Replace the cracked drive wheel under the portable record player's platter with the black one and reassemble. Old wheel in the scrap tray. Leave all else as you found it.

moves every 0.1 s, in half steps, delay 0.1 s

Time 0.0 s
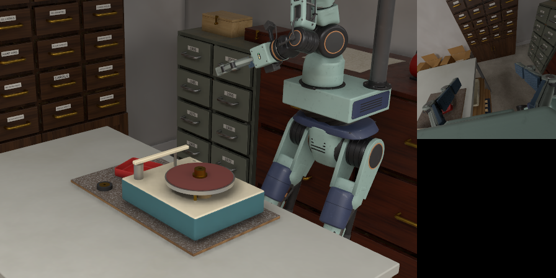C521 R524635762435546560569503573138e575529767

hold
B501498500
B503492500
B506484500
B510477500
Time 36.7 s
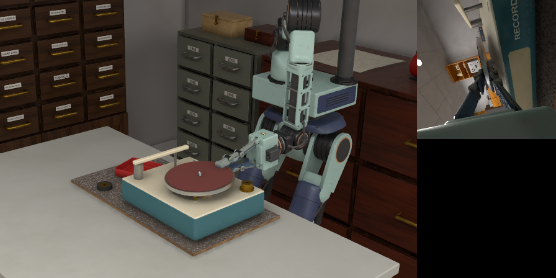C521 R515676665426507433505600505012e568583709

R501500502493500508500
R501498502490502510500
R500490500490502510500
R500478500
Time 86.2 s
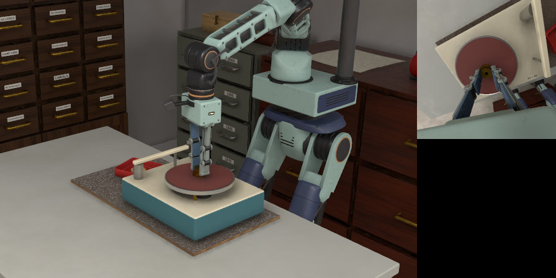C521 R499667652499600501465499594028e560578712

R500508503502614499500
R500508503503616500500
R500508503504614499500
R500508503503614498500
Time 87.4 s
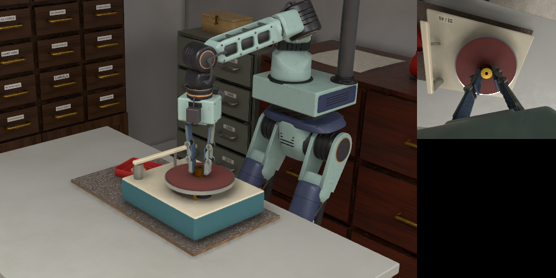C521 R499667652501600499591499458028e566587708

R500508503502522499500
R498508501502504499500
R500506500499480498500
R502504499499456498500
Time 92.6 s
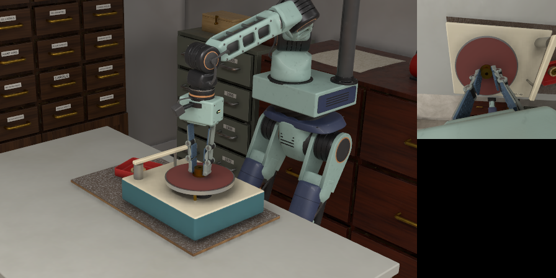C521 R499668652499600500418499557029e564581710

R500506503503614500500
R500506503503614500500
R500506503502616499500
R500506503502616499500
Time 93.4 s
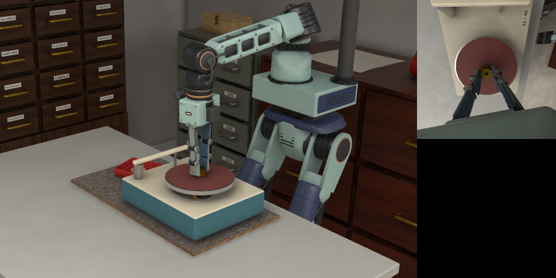C521 R499668652501600501565499576029e566588708

R500506503503614498500
R500506503503616498500
R498506501503614498500
R498508501502612499500
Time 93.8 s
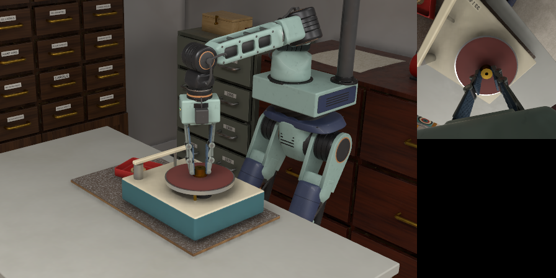C521 R499668652501600500600499492029e568591707

R498506501502588499500e506518495
R498506501502564499513
R498506501502534499500
R498506501500510500500
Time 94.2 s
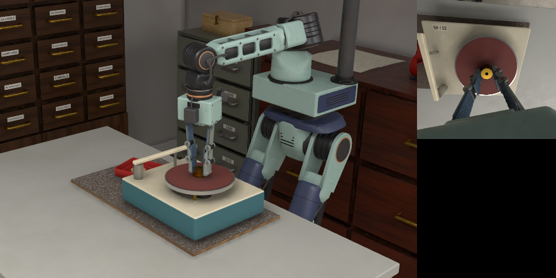C521 R499668652501600499585499447038e569594706

R498504501500482500500
R500504500499456498500
R500504500499426498500
R500504500500402500500
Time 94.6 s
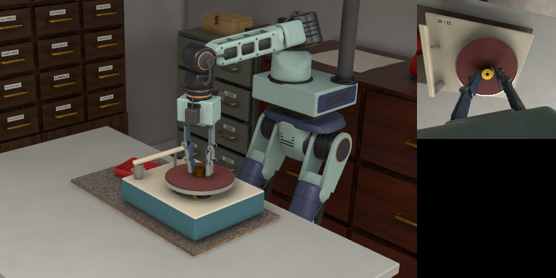C521 R499668653502600500597498476041e568593706

R500504497500390500500
R502502496498388501500
R502504496497390500500
R503504498499388498500
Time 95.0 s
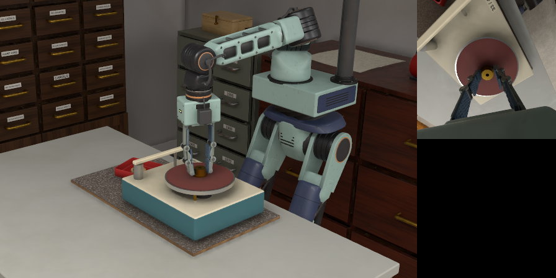C521 R499668653501600501589499545041e567591707

R502504499500386500500
R503504498500388500500
R504504499500386500500
R503504500500390500500
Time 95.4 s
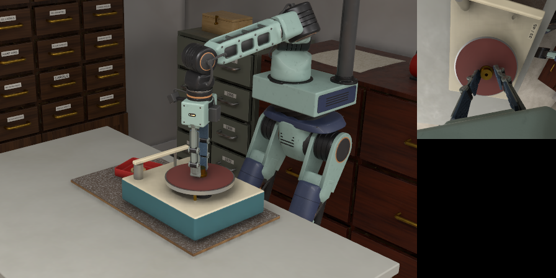C521 R499668653500600502515498599041e565587708

R503504500500390500500
R503504500500386500500
R503504500500388500500e501488504
R503504500500386500500
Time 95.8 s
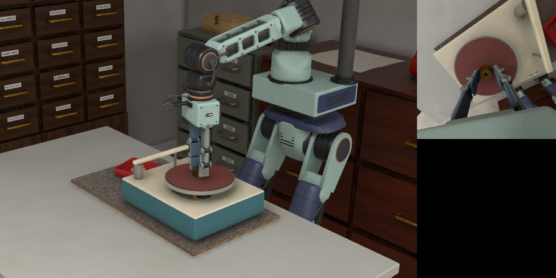C521 R499668653499600501437498578041e565584709

R503504500500388500500
R500504500498388501500
R500500500498388501500
R500498500500388500500
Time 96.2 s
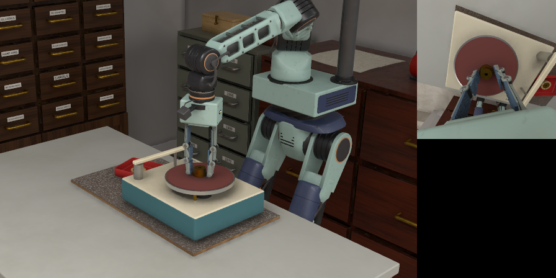C521 R499669653498600500401498516042e564581710

R499498498500388500500
R500498500499388498500
R502498499497386500500
R500500500498386501500
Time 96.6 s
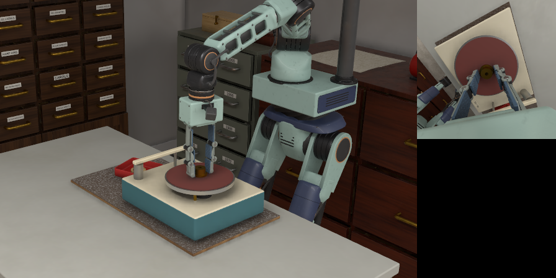C521 R499669653499600499429498430042e560575713

R500500500498388501500
R500500500500388500500
R500498500500388500500
R502500499498394501500
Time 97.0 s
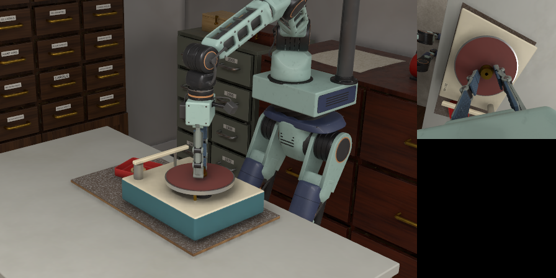C521 R499669653500600499494499400042e557573715

R500500500498414501500
R500500500500440500475
R500500500500468500500
hold
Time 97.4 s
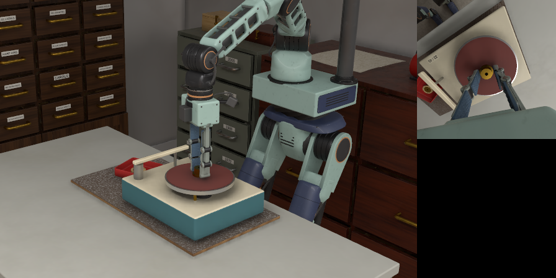C521 R499668653501600499549499413037e553571717

hold
hold
R502506499502522499500
R502506499502548499500
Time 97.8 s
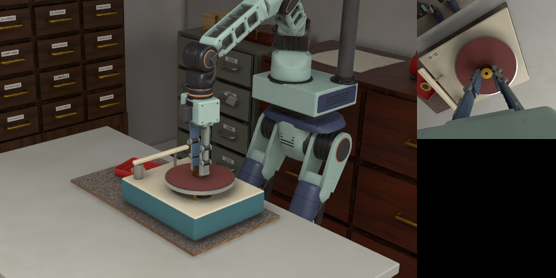C521 R499668653501600498546498411029e553571717

R503506500502578499500
R503506500502602499500
R502506499502612499500
R500506500502614499500
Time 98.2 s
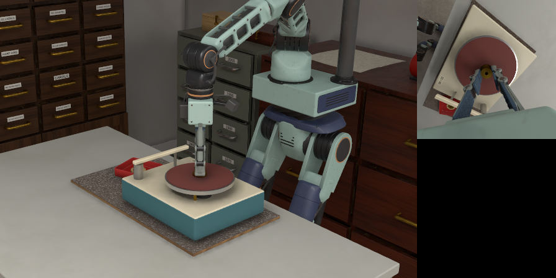C521 R499668653500600498480498402029e557573715

R500506500502614499500
R500506500502616499500
R500506500502616499500
R500506500503614500500
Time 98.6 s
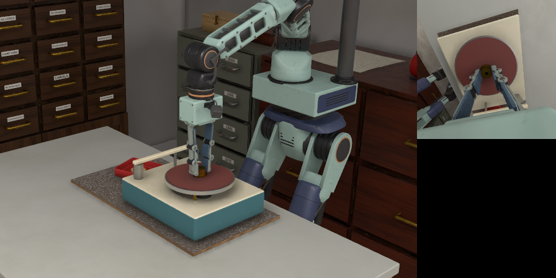C521 R499668653499600498414498448029e561576713

R500508500503614500500
R498508501502616499500
R498508501502614499500
R498508501502616499500
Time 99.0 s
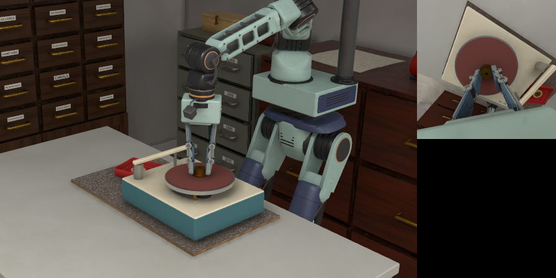C521 R499668652498600500404499528029e564580711

R498508501502616499500
R498508501503614500500
R500508503503616500500
R500508503503614500500
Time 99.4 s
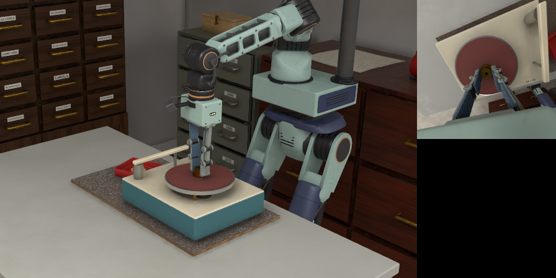C521 R499668652499600501458499591029e565584709

R498508504502614499500
R498508504502616499500e507528489
R498508504504614499500e504528492
R498508504504616499500e502522493
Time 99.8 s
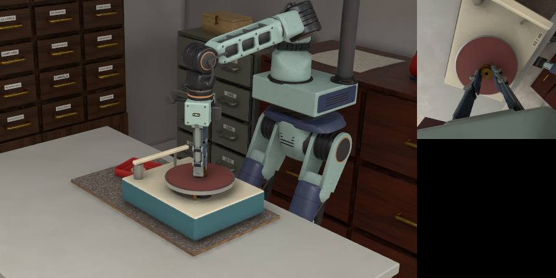C521 R499668652500600500539499592029e566588708

R498508504504614499500
R498508504504614499500
R498508504503614498500
R498508504503616498500
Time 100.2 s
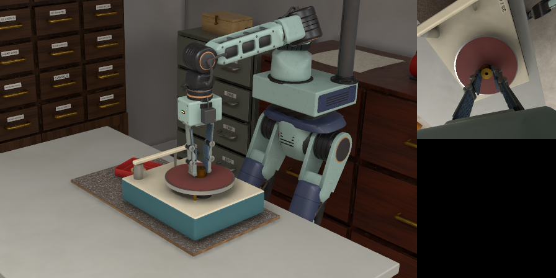C521 R499668652501600500590499544029e567590707

R498508504503616498500
R498508504503610498500
R498508504503590498500
R498508504502566496512
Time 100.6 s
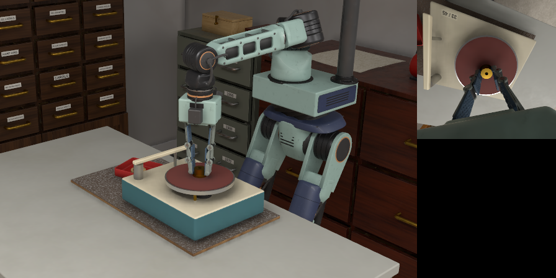C521 R499668652500600499592499460029e569593706

R498508504500536497500
R498508504500508497500
R501506502502482499500
R503506500502458499500
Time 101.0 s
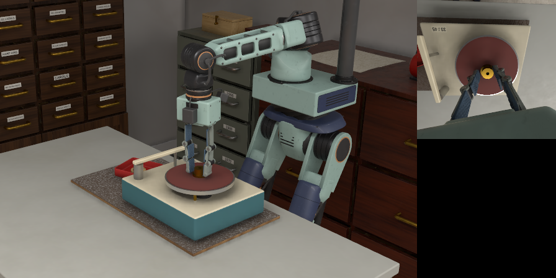C521 R499668653501600499588498452041e568593706

R503504500500426500500
R500504500500400500500
R501504502500390500500e496500501
R500504503500388500500
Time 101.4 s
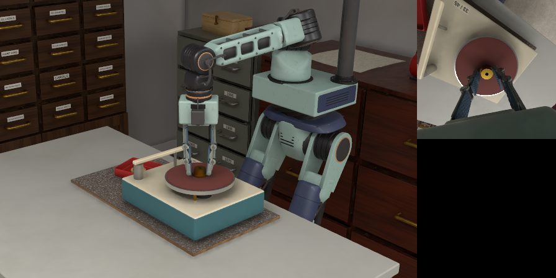C521 R499668652502600500600498506040e567592706

R501504502498388501500
R500504500498388501500
R498504501498386501500
R498504501498390501500
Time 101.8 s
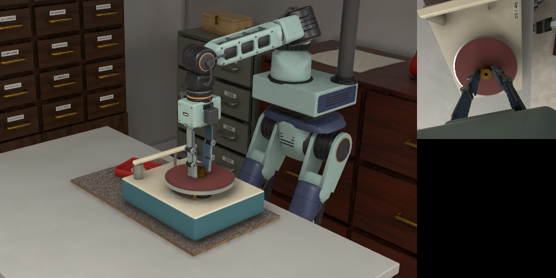C521 R499669652501600501554498584040e566589707

R498504501500390503500
R498504501500388503500
R498502501500386500500
R497502500500388500500
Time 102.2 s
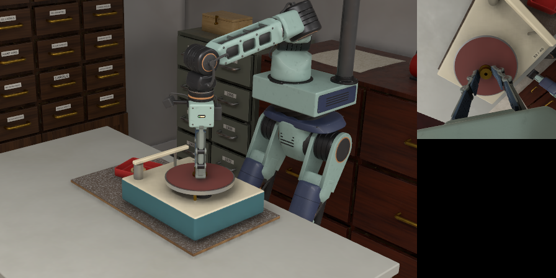C521 R499669653500600502474498596040e565586708

R499502498498388501500
R502500499497388500500
R503500500497388500500
R500500500498388501500
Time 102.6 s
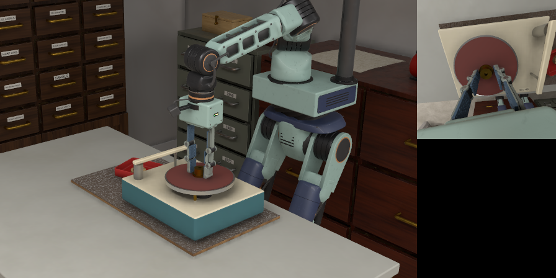C521 R499669653499600500411499545041e564582710

R500498500498388501500
R500498500500390500500
R499500498500390500500
R500500497498388501500
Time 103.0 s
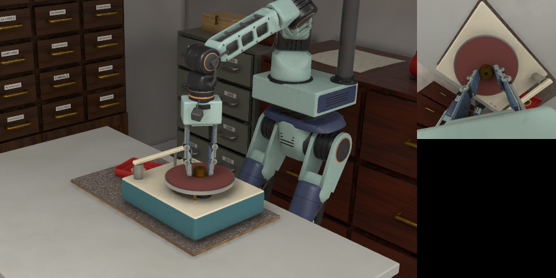C521 R499669653498600500403499474041e563579711

R502498499498388501500
R501500502500388500500
R500500500500390500500
R500500500497390500500
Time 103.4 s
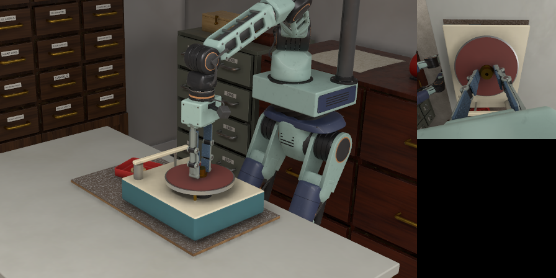C521 R499669653499600499465499406041e558574714

R502498499497390500500
R500500500500392500500
R500500500500414500500
R500500500500440500475e494500502
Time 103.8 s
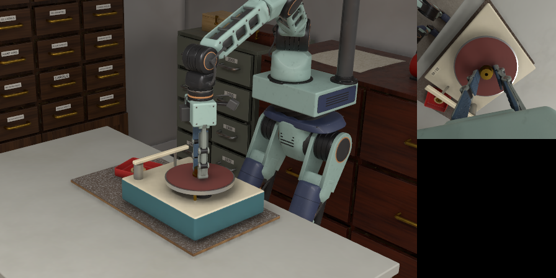C521 R499669653501600499532499405041e554572716

R498498501500468500500
R502500499500490500500
hold
hold
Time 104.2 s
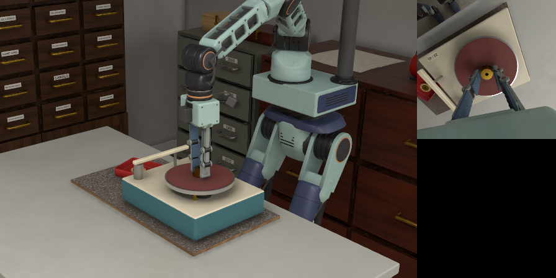C521 R499668653501600499551498414031e553572717

hold
hold
hold
R502506499500538500500
R502508499502574499500
